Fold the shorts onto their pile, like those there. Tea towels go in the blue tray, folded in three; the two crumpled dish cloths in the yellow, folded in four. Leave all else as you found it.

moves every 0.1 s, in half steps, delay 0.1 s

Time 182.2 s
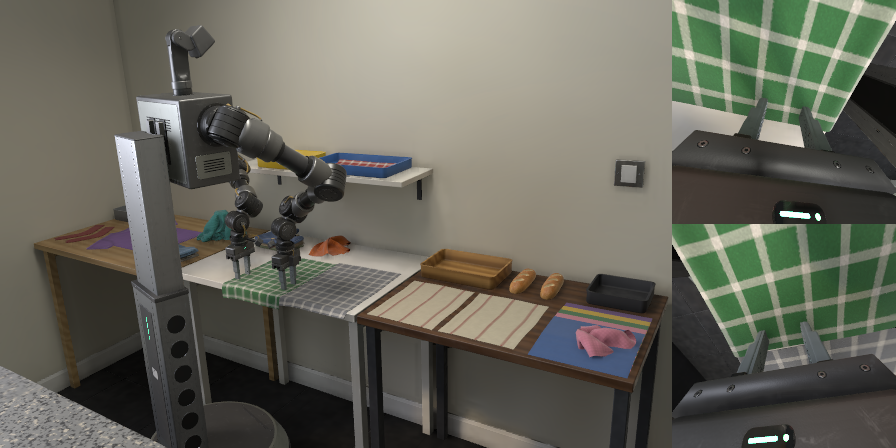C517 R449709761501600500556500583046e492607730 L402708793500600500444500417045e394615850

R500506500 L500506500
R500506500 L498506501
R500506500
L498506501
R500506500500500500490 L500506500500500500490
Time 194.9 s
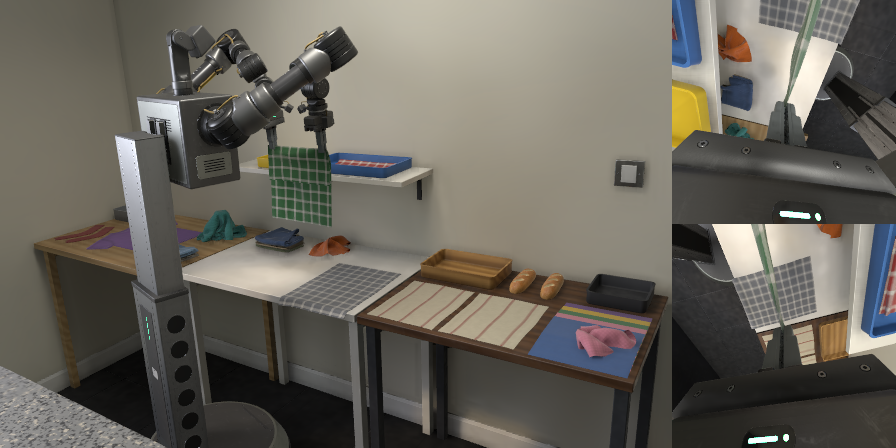C517 R488586764506600508557490582002e502503703 L442586797505600508444509418002e406497841

R522438504e478468475 L522438504504500496500
R518458504502500499500 L515458504
L508484503
hold
hold
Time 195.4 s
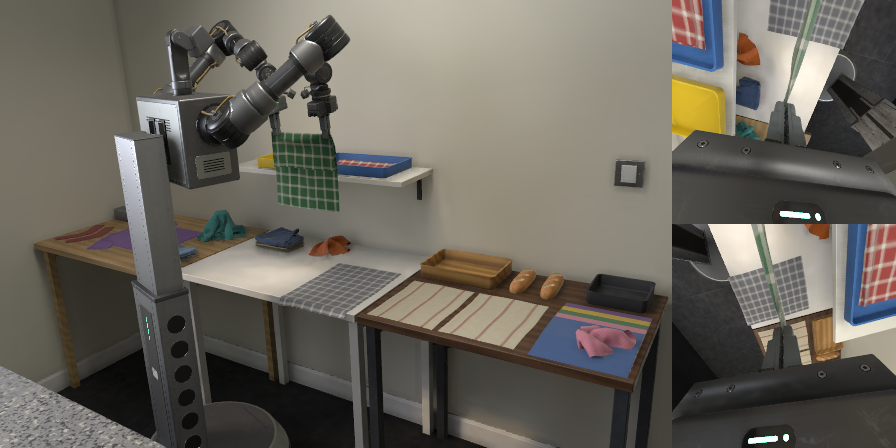C517 R491576765507599510557487581002e497496698 L446576798507599510444512418002e402489837

hold
hold
hold
R497500499 L497500499
hold
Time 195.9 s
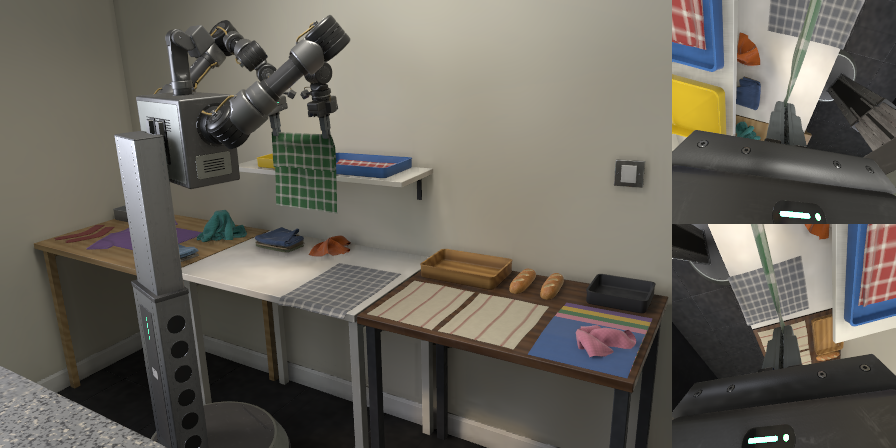C517 R491576765507599510557487581002e497496698 L446576798507599510444512418002e402489837

hold
hold
R508476503502500499500 L509476504502500499500
R516452505503500496500e472464485 L519452506504500498500e478466475
R523438506504500496500e465458484 L524440508e468454463
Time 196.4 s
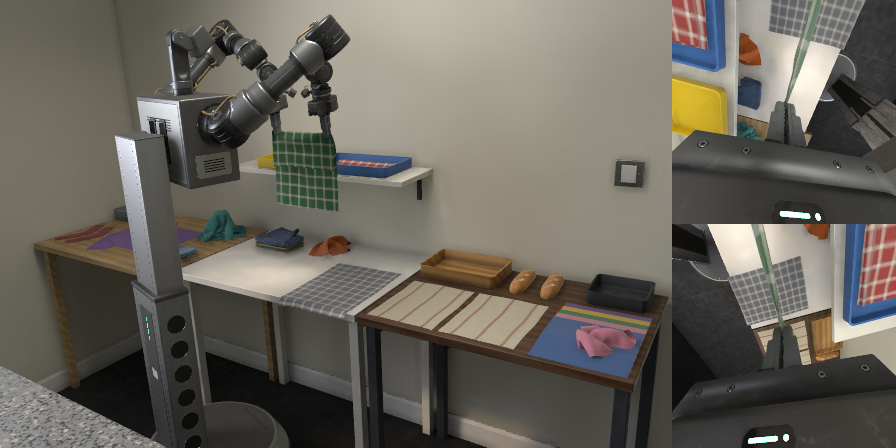C517 R492573766507599511557487581002e497495698 L447573799508599511444513418002e401489837

R521442507504502496500e470466489 L521442507504502498500e470460463
R522448509505502497500 L521448510505502497500e478472471
R524454512504500496500 L524454512504500496500e487478475
R526458516 L526460516
R524462517503500496500 L527460518504500498500
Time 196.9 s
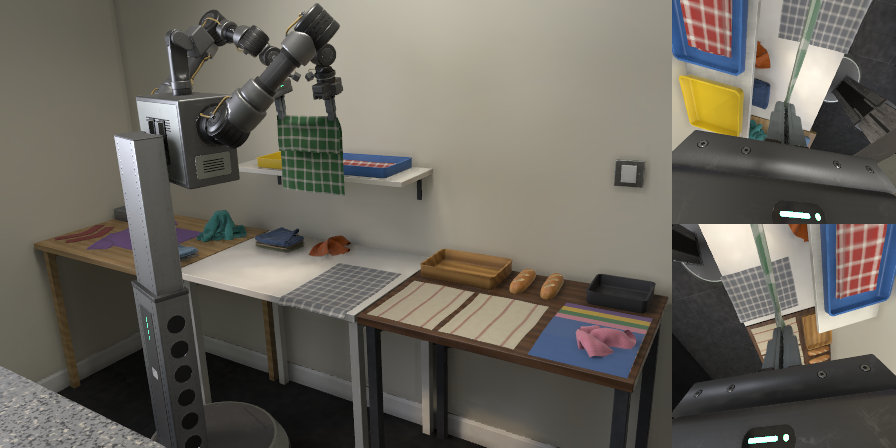C517 R498560768511598514556482581002e491488695 L452560801510599514444517419002e396480829

R524462517504500498500 L525462519505500497500
R524460517505500497500 L525460519
R525460519505500497500 L525460519504500496500
R524462521504500496500 L526462520
R527464522 L525466523505500497500
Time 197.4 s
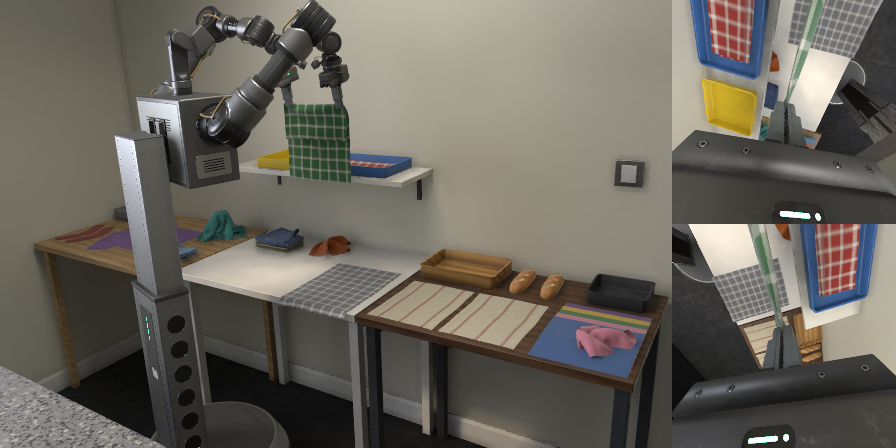C517 R504551772512598518556479580002e488485697 L459551805512598517444521420002e394477824

R529466526503500496500 L526468525
R527470527504500498500 L526472525505500497500
R526472525505500497500 L526472525
R525478523504500496500 L525476523504500496500
R525480523504500496500 L525480523
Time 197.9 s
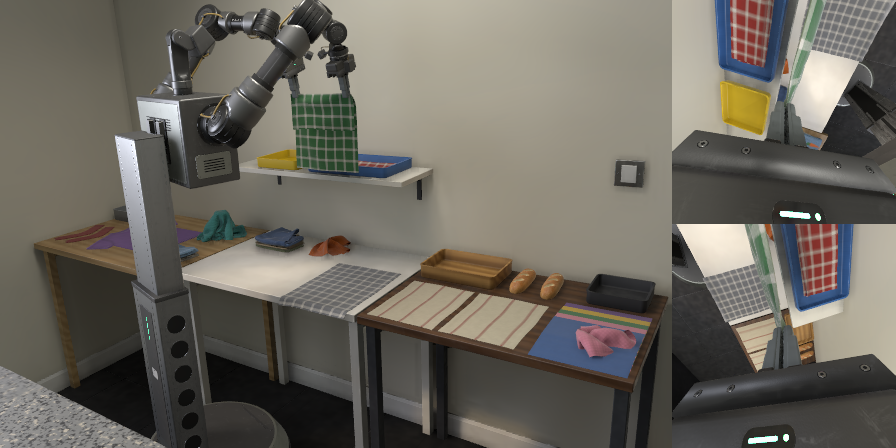C517 R510543778514597520555475579002e485483703 L465543812514597520444524420002e395476818

R523486524 L523486524505500497500
R522490525504500498500 L522492527505500497500
R522496525505502497500 L522496525
R522498525504500496500e496500518 L522498525503500496500
R521498523504500496500 L519498524504500496500
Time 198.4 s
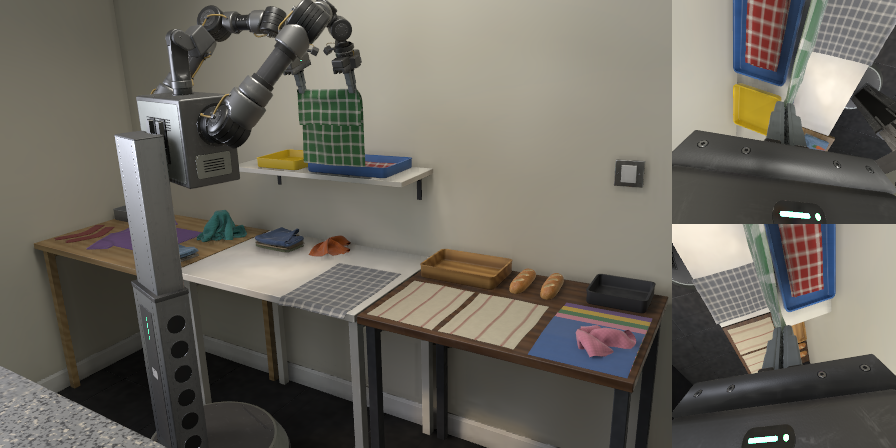C517 R516541784516596523555471578002e484483708 L471541817516596523445527421002e397477815

R519496524 L519498524
R517498525505500497500 L519498524505500497500
R519498524505500497500 L519498524
R521500523504500496500 L521500523505500497500
R522500522504500496500 L521500523
